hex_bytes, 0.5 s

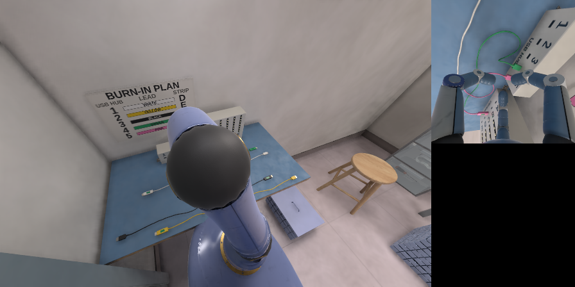R -118 536 444, -10 95 28, -31 -30 90, 30, tips 0 -23 133, 20 12 133, -20 12 133. Base. Camera 1419, 0 73 69, 100 0 0

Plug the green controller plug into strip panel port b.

4067447E98B575CC43C9D800800800800800800800800800800800800
